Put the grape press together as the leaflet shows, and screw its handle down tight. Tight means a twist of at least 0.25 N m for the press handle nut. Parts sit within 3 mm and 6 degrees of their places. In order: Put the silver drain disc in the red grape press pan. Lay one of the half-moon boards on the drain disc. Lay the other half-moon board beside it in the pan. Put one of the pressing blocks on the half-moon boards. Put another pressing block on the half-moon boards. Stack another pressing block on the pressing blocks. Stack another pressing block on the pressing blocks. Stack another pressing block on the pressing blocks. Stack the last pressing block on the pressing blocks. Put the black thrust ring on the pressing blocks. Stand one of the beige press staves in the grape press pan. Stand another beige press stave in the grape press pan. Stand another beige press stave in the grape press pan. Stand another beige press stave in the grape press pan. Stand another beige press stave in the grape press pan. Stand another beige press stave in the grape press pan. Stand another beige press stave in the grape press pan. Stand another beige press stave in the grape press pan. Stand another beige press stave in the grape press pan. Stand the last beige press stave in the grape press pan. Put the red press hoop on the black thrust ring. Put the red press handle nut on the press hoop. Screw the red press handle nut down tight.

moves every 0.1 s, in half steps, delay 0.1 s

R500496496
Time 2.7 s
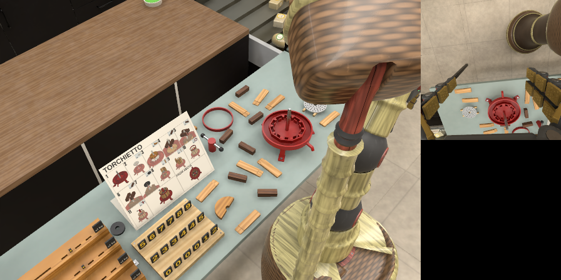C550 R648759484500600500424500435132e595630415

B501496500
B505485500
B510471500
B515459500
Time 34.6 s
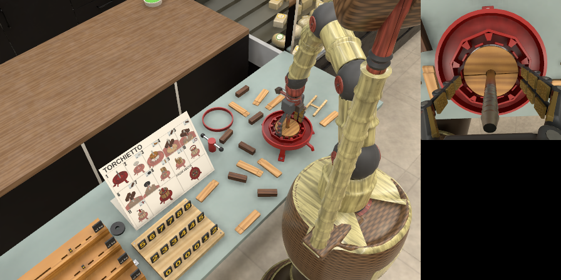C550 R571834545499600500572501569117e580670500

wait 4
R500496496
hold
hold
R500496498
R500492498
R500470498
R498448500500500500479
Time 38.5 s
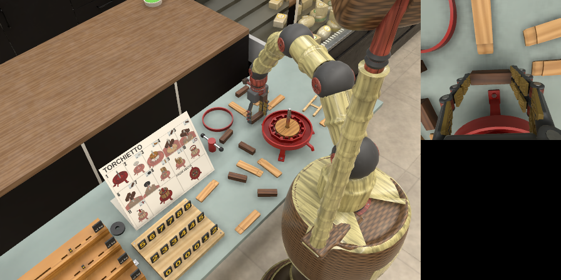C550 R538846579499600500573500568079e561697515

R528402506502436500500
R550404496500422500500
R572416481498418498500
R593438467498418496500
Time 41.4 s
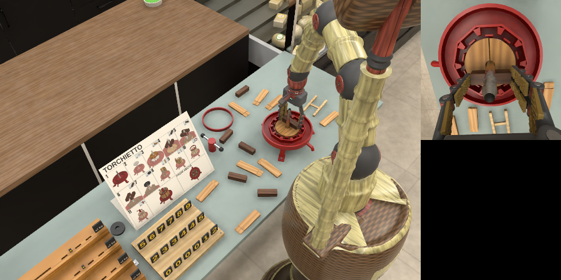C550 R574829551500600499430500572080e582669500

hold
hold
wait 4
R502498498
hold
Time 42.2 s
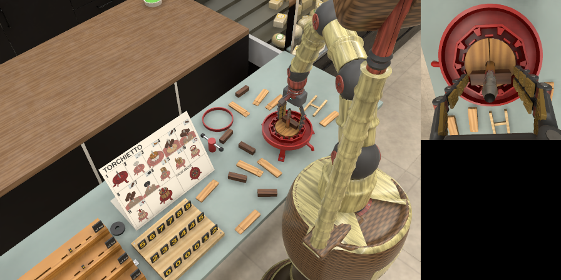C550 R574829551499600499430500572092e582669500

R500496498
hold
hold
R500472498
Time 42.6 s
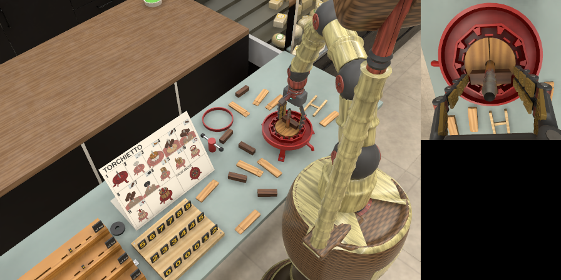C550 R574829551499600499430500572092e582669500

R498450496500500500504
R485446491
R464460479500498500500
R430486468500496500500
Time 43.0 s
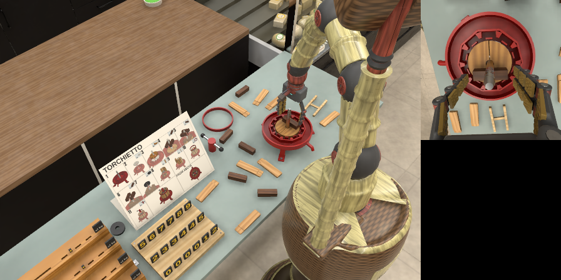C550 R572821550499600499430500572092e582663496

R401510454498496502500
R388522449498496502500
R387520451500496502500
R392526449502492502500
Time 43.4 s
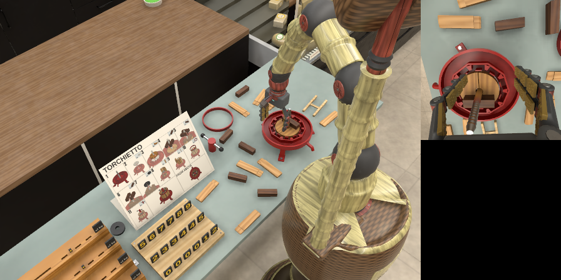C550 R551823542499600499428501569096e571663493

R397534452502490502500
R409546463502490502500
R423552478502490500500
R447546488500492500500
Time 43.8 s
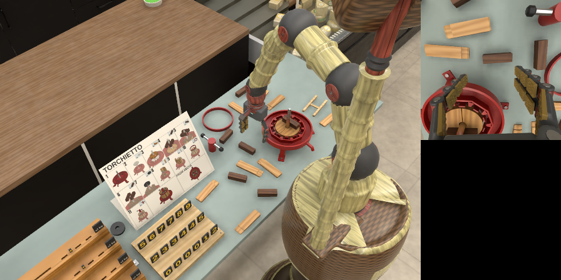C550 R528833533500600500423500564096e553671491

R468532496500494502500
R488514499
hold
hold
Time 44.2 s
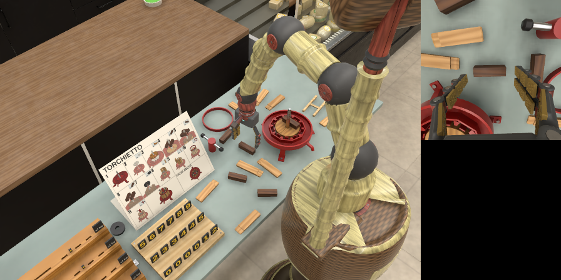C550 R523838532500600500421500561096e549675492

R502496498
hold
hold
R502498502
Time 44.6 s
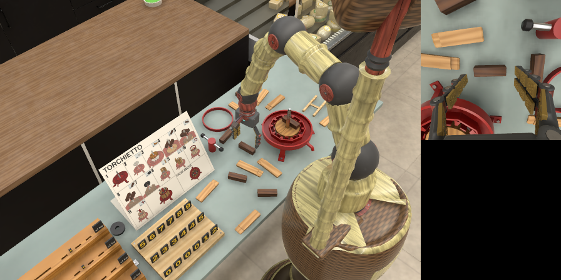C550 R524838532500600500421500561096e549675492

hold
hold
hold
R504516498500502500500
